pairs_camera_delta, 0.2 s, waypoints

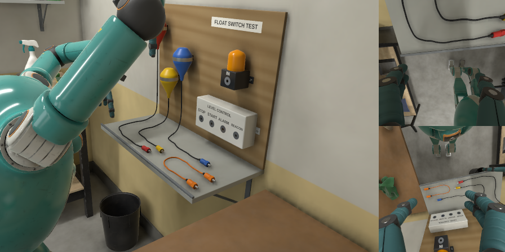R -127 -222 895, -4 93 38, -47 -35 81, 94, tips 0 -58 146, 12 53 147, -12 53 147. L -326 -72 1247, -4 93 38, 47 35 -81, 126, tips 0 75 145, 12 -74 147, -12 -74 147. Base. Camera 545, 4 -93 -38

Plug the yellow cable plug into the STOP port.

R: position x=+0 y=+0 z=+0 grip=-16 thumb thumb_x=+0 thumb_y=+7 thumb_z=+0 index index_x=+0 index_y=-11 index_z=+0 middle middle_x=+0 middle_y=-11 middle_z=+0 | L: position x=+0 y=+0 z=+0
